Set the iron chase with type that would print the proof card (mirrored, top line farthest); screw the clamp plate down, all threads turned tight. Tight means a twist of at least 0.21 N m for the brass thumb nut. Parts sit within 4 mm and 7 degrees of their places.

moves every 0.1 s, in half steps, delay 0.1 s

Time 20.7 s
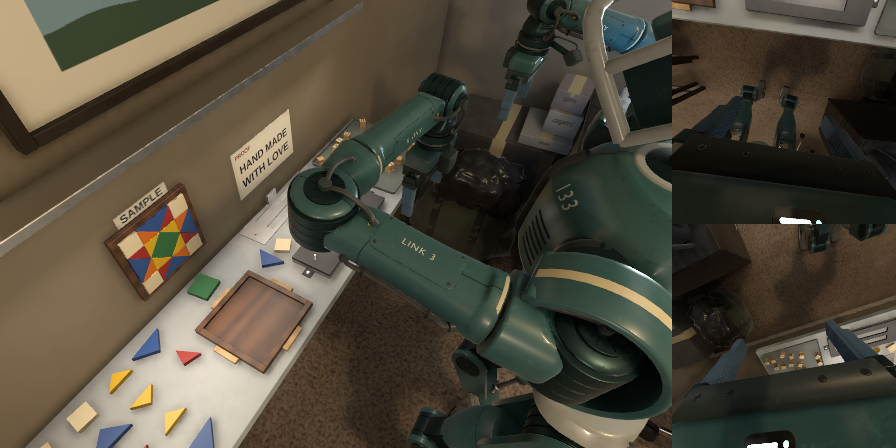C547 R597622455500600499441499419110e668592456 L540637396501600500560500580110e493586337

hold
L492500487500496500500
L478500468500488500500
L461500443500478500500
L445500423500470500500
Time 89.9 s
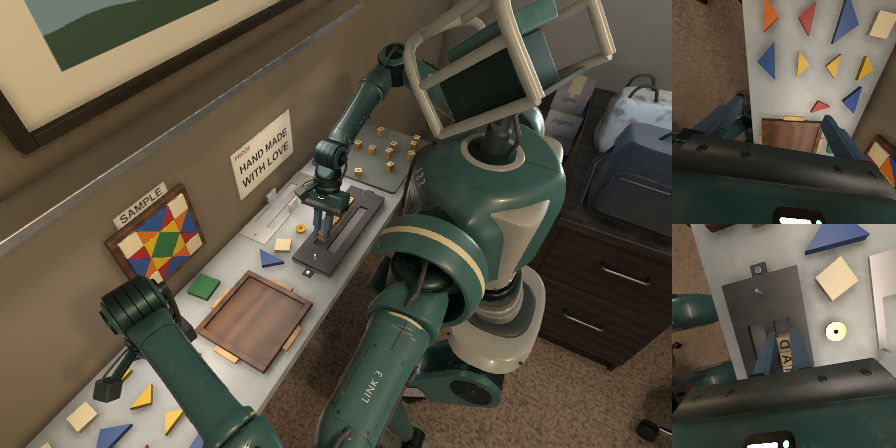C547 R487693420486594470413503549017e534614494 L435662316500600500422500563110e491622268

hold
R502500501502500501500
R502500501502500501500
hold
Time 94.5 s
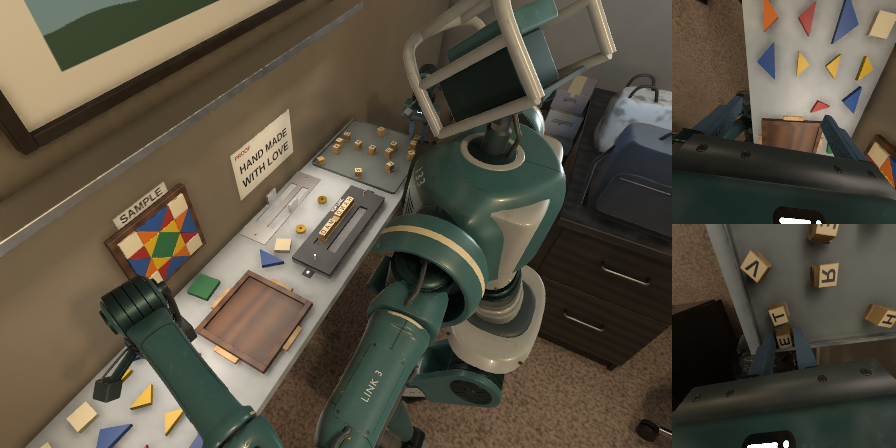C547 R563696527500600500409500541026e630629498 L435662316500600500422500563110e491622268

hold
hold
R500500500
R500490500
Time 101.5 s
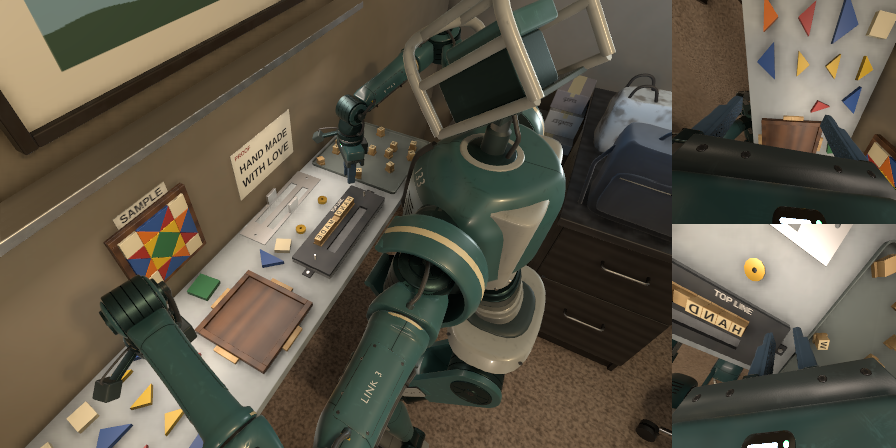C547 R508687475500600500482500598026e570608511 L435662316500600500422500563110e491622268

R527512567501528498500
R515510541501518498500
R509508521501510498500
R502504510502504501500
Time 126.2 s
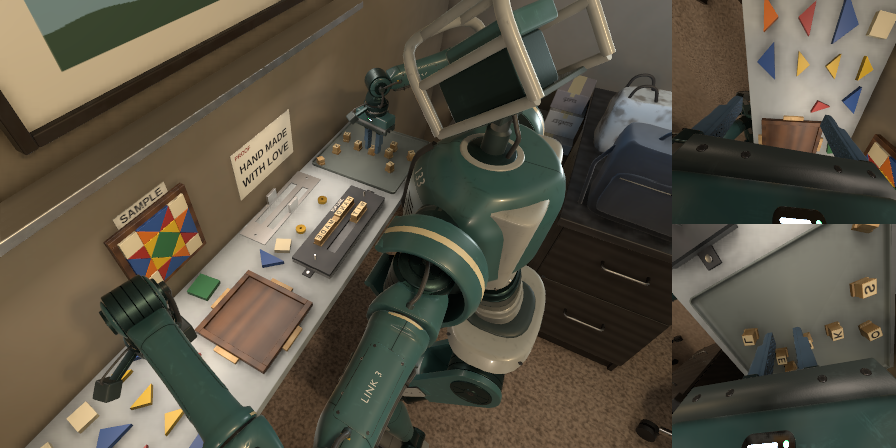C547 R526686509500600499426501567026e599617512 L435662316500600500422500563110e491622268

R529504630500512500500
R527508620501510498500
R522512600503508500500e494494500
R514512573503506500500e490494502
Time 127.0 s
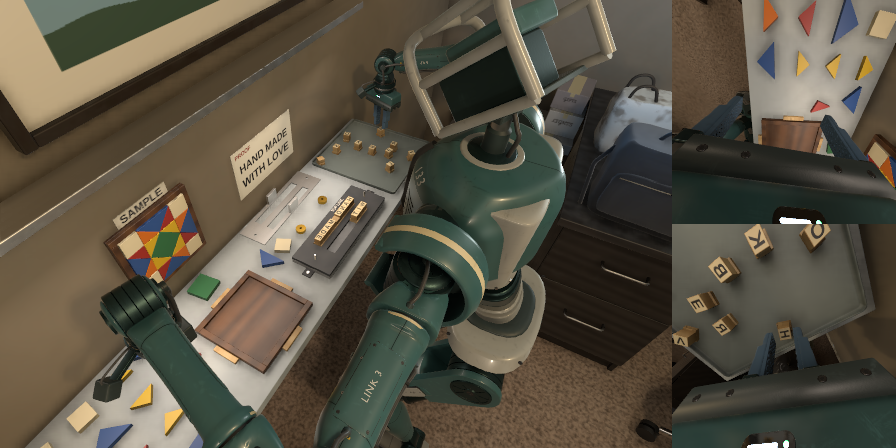C547 R534690540500600500432500574026e601618512 L435662316500600500422500563110e491622268

hold
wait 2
R500512500500502500500
R500522500500504500500
R502530501500504500500
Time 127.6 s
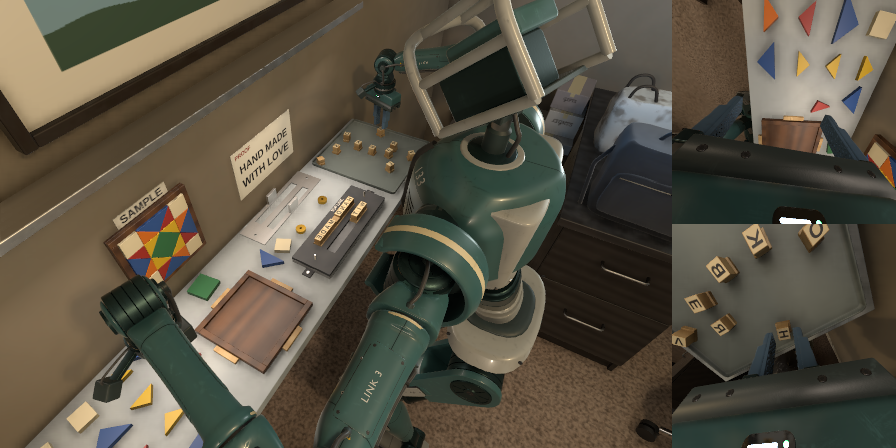C547 R534690540500600500433500574026e600618512 L435662316500600500422500563110e491622268

R500528500
R501522498
R500512500500500500483
hold
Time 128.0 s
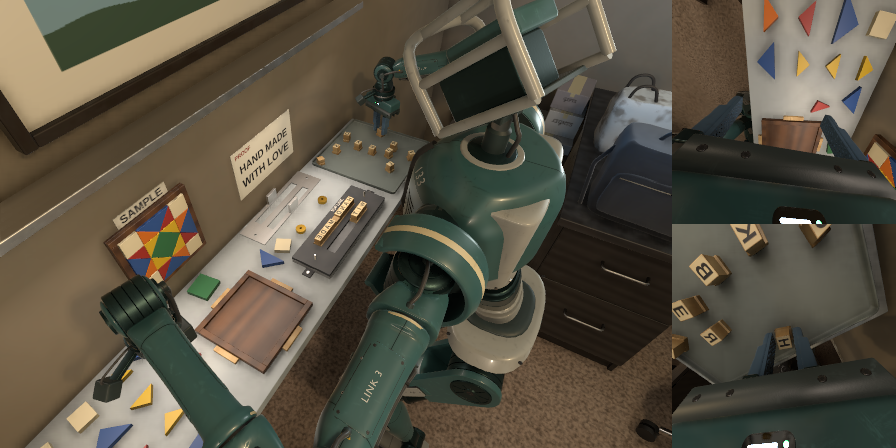C547 R534696540500600500434500575026e599619512 L435662316500600500422500563110e491622268

hold
hold
hold
R500490500
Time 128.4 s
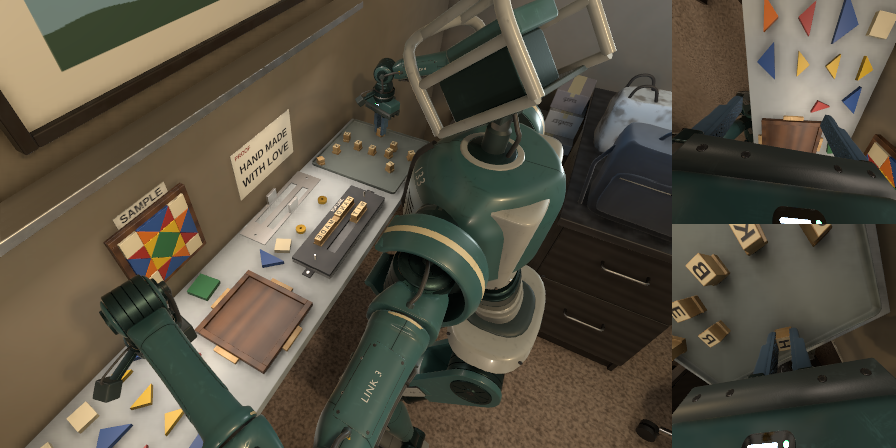C547 R534697540500600500434500575017e599619512 L435662316500600500422500563110e491622268

R500478500
R500462500
R501454496
R497452476498498499500
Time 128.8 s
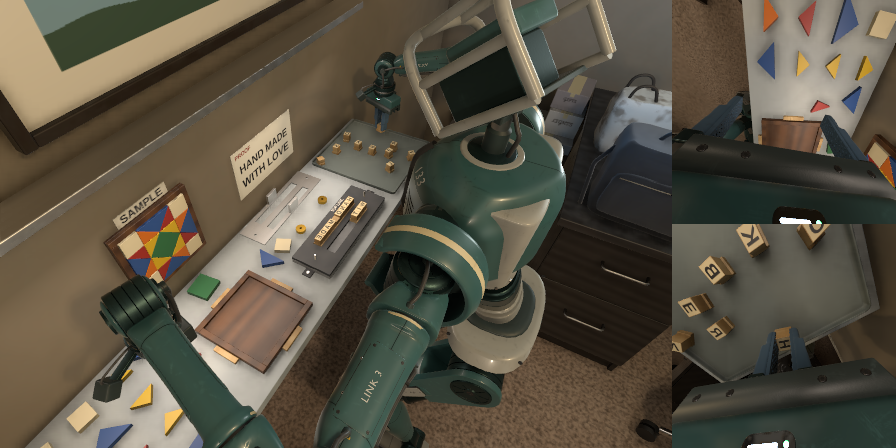C547 R534690540500600500434500575017e601618512 L435662316500600500422500563110e491622268

R489454451498494499500
R479470419497492497500
R475486394498490496500
R473498380498488496500e482490503
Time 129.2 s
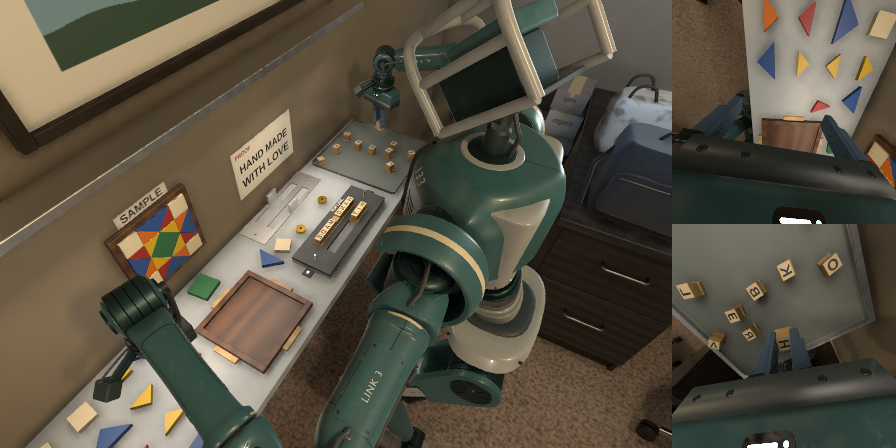C547 R531683527501600499431501572017e602617511 L435662316500600500422500563110e491622268

R472504379495490496500e472486505
R470504378495490496500e458484506
R472506379495490496500e448484506
R472504379497490497500e436484504
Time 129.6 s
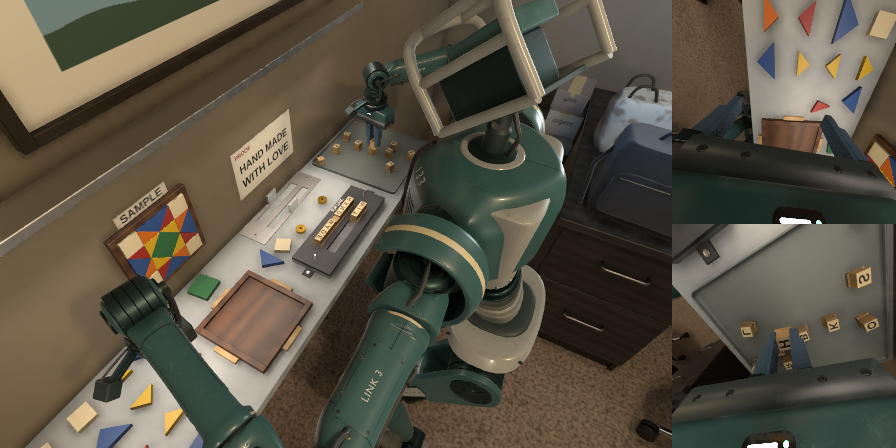C547 R525683501505600498425505566017e596615512 L435662316500600500422500563110e491622268

R472504376497488497500e425482502
R472504376497488497500e413482497
R470504378494490498500e406484491
R470504378494490498500e396488483
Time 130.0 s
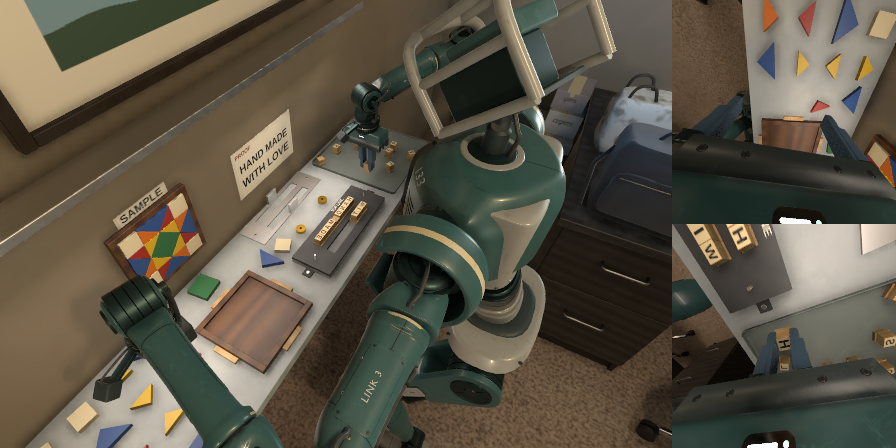C547 R519684475507600497420507560017e580611512 L435662316500600500422500563110e491622268

R470504378496490499500e391486473
R470504378497490497500
R469502382495490496500
R468502396494490498500
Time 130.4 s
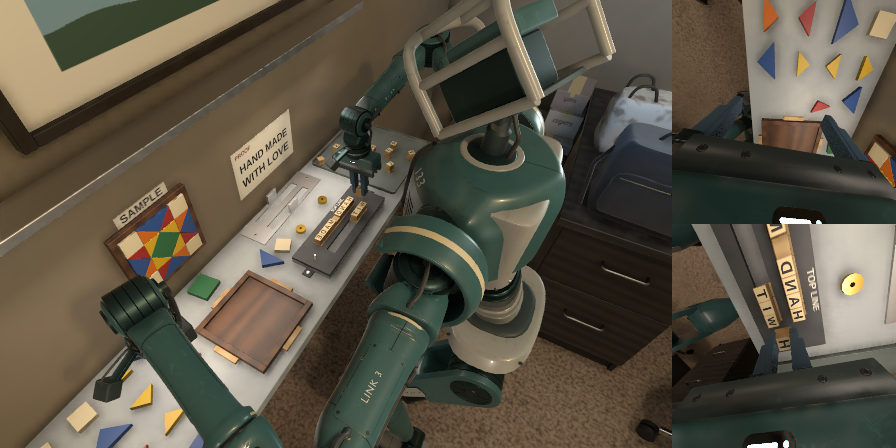C547 R512685449510599496416511554017e557608507 L435662316500600500422500563110e491622268

R470502414496492499500
R477500444
R486500470499498502500
R495500488
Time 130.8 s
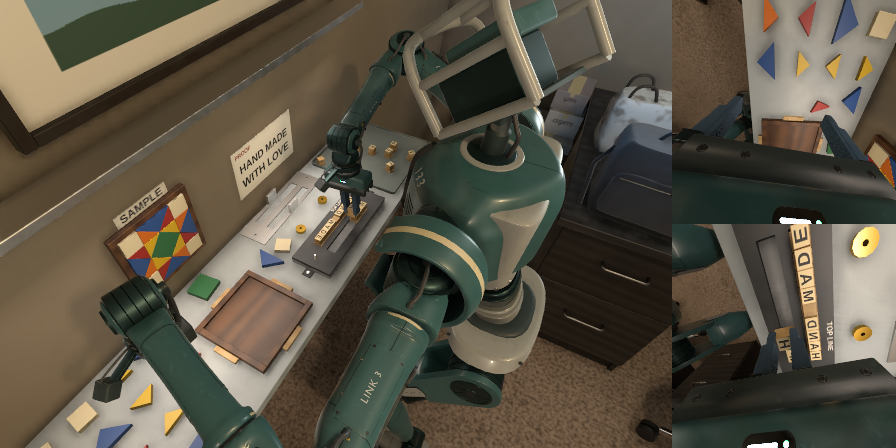C547 R507685434511599494414513550017e540609498 L435662316500600500422500563110e491622268

R498500496
hold
hold
hold
R500514500501500498500
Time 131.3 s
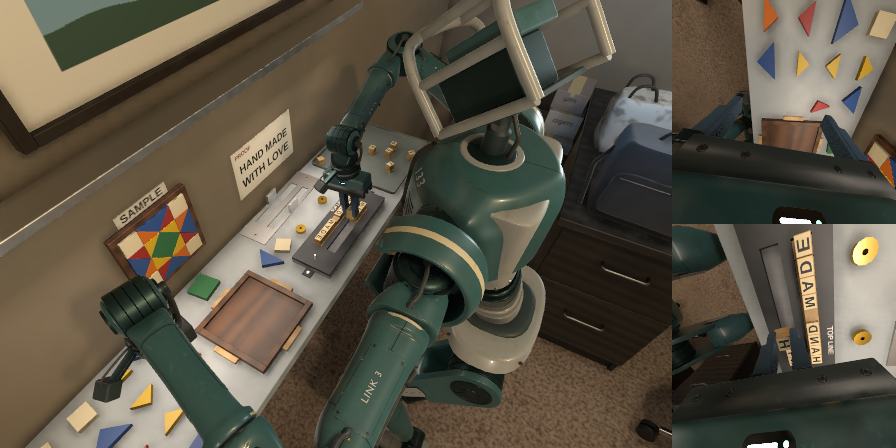C547 R506685433511599494414512549017e538609497 L435662316500600500422500563110e491622268

R500528500
R500532503501500498500
R500526503
R502518501
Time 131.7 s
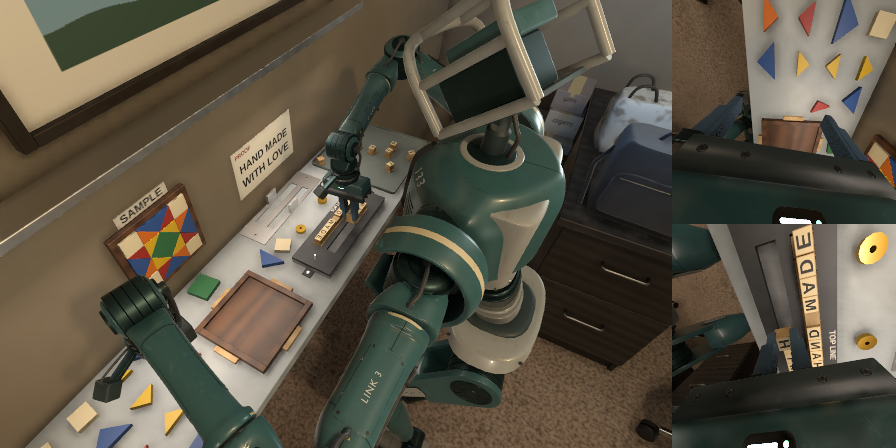C547 R507690433512599495414513549017e537612496 L435662316500600500422500563110e491622268

R500510500
R499506502
R495504503e498494499
R497504503503500505500
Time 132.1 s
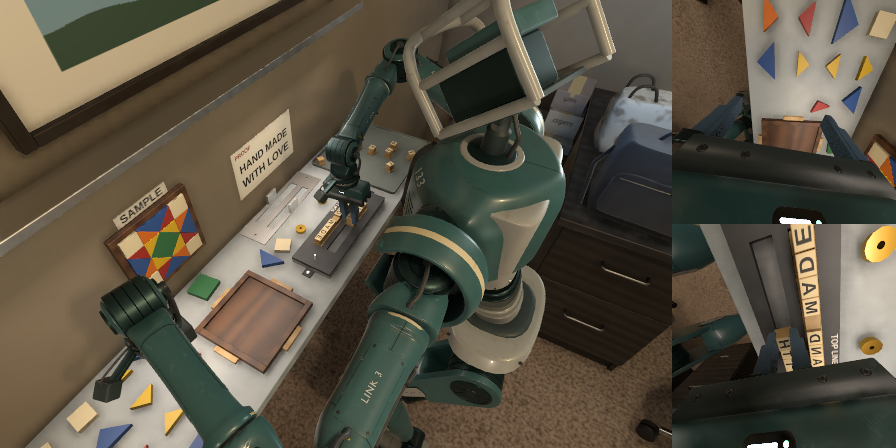C547 R506692433512599495414513549017e537613496 L435662316500600500422500563110e491622268

R500506503507500514500
R502510504510500516500
R503508503508500515500
R502506501
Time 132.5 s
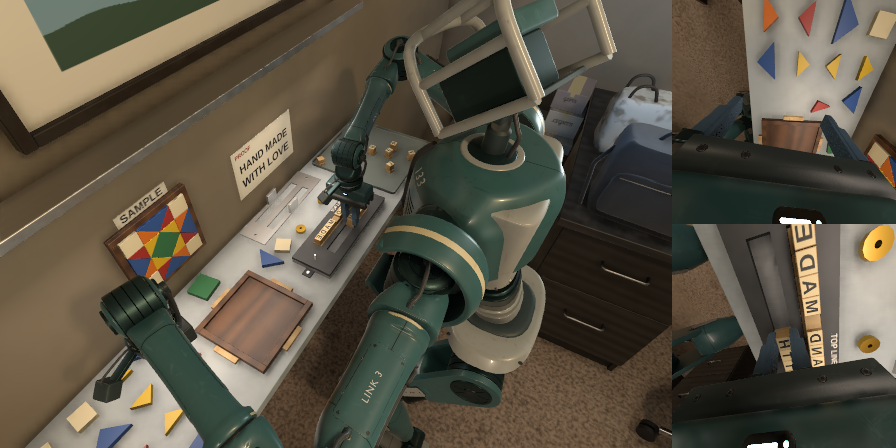C547 R507694433505600499413505550017e536611496 L435662316500600500422500563110e491622268

hold
hold
R500500500500500500512
hold
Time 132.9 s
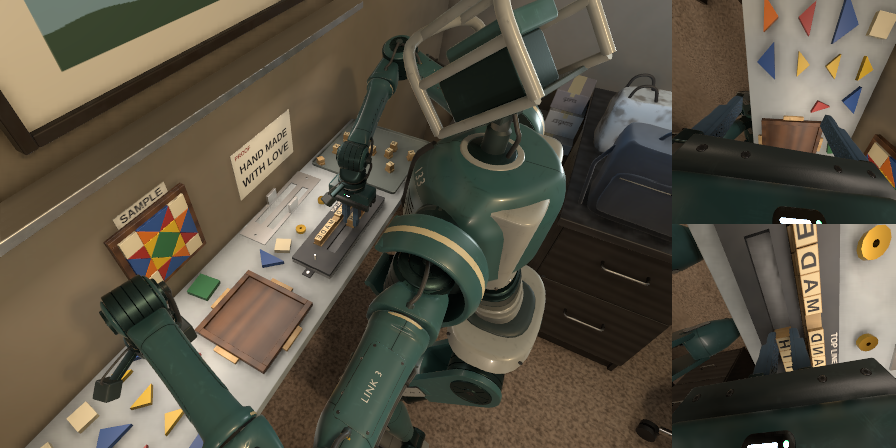C547 R507694434501600500413501550017e536611496 L435662316500600500422500563110e491622268

hold
hold
R500496500
R500480500
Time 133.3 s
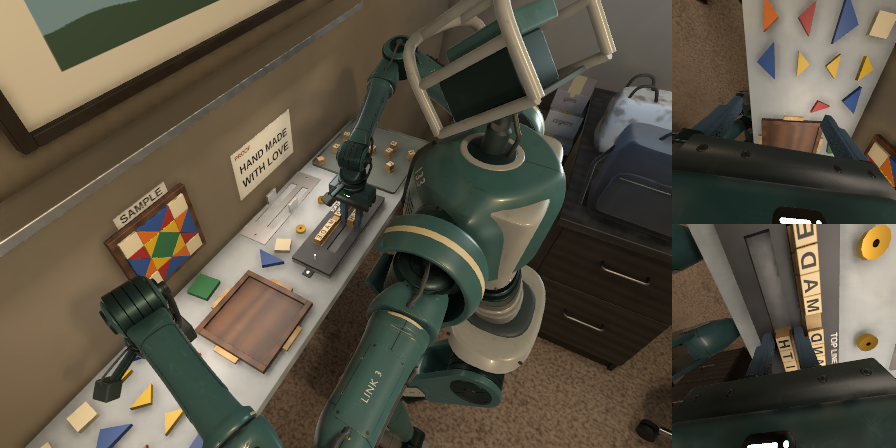C547 R507694434501600500413501550029e536611496 L435662316500600500422500563110e491622268

R499462504
R491460529500506506500
R479466558501514511500
R467480588501522517500
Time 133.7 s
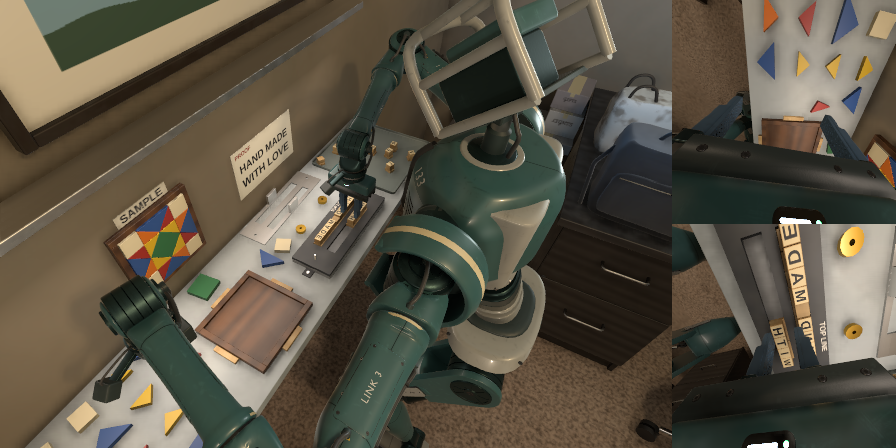C547 R506687438498600501415498552029e540607497 L435662316500600500422500563110e491622268

R460490605500524521500
R458498614499524520500e581508540
R457500616499524520500e575508532
R457500616497526521500e570512526
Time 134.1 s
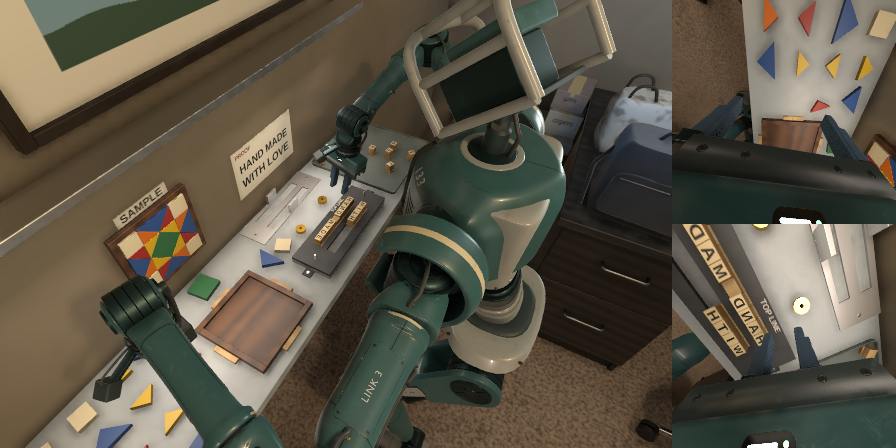C547 R497686460484599502426487566029e556608507 L435662316500600500422500563110e491622268

R458500614497526521500
R458502614496524520500
R459504610495522522500
R465508599496520520500
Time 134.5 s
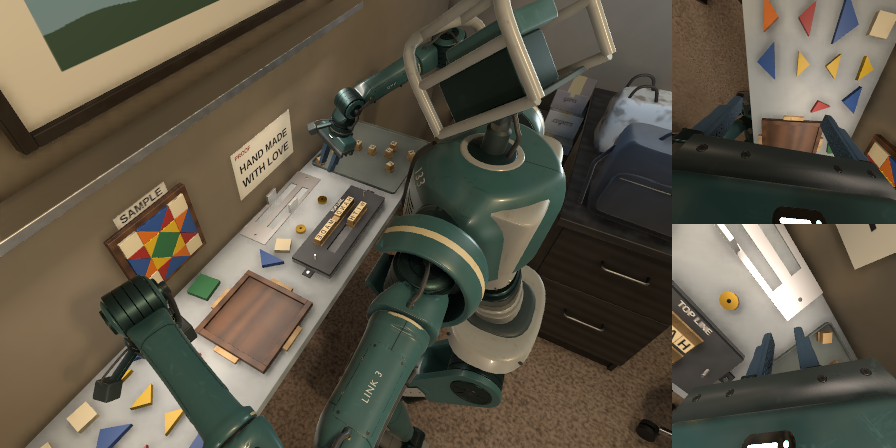C547 R488686484470595503442479579029e569611511 L435662316500600500422500563110e491622268

R472512582496518517500
R479510556497512510500
R487508531498506506500
R492504512499504504500
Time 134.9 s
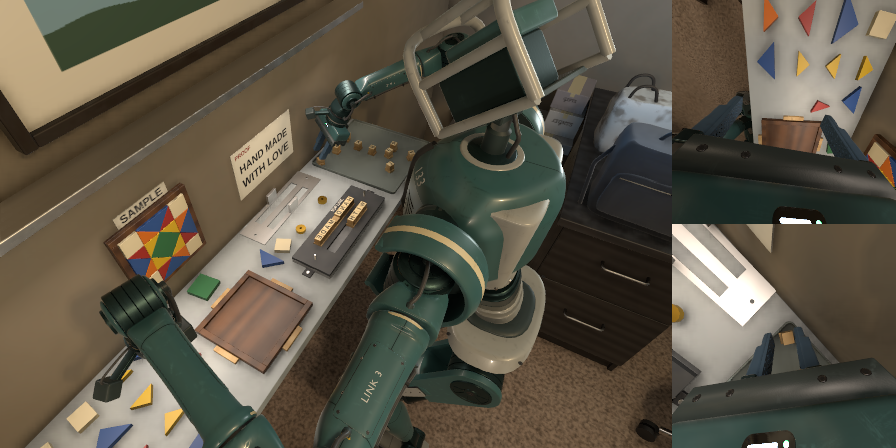C547 R483688500460592504454476585029e575616512 L435662316500600500422500563110e491622268

R499502504
hold
hold
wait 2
R500510503500498500500
